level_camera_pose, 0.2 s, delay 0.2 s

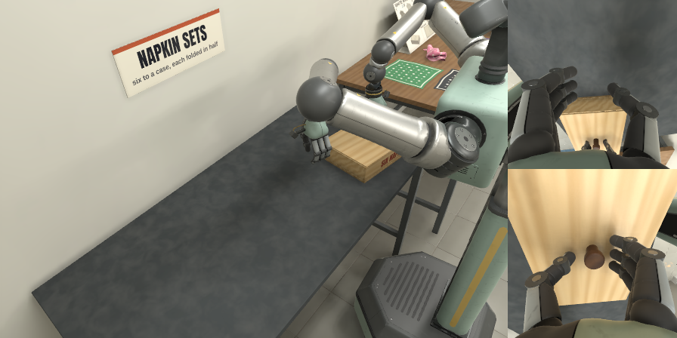R 394 829 1184, 7 99 -9, 71 -11 -70, 53, tips 0 -36 145, 23 34 147, 0 35 147, -23 34 147. L 140 779 998, 0 100 1, -47 -1 88, 46, tips 0 33 145, 23 -31 147, 0 -31 147, -23 -31 147. Base. Camera 934, -6 64 77, 100 9 0
R599707546507599491571489430053t500500500i500500500m500500500r500500500 L535695500500600501453499588046t500500500i500500500m500500500r500500500 B500500500

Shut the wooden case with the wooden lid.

R598704546507599491571489430070t500491500i500509500m500508500r500509500 L535695500500600501453499588047t500501500
